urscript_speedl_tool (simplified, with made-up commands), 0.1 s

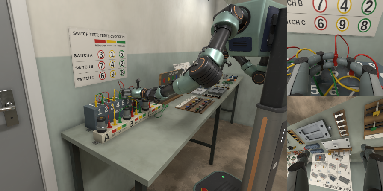R 628 196 1421, -11 89 43, -78 19 -59, 126, tips 0 -75 146, 12 74 147, -12 74 147. L -122 252 996, -82 3 57, 57 0 82, 5, tips 0 12 130, 12 -10 131, -12 -10 131. Base. Camera 420, 0 28 96, 100 -1 0

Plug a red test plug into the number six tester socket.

right: speedl(in_tool([0.000, 0.000, 0.000, 0.00, 0.00, 0.00]), a=5)
right: rq_move(0)
right: set_thumb([0.000, 0.000, 0.000])
right: set_index([0.000, 0.000, 0.000])
right: set_middle([0.000, 0.000, 0.000])
left: speedl(in_tool([-0.019, -0.001, -0.013, 0.00, 0.09, 0.17]), a=5)
left: rq_move(255)
left: set_thumb([0.000, 0.000, 0.000])
left: set_index([0.000, 0.000, 0.000])
left: set_middle([0.000, 0.000, 0.000])
set_base([0.000, 0.000, 0.00])
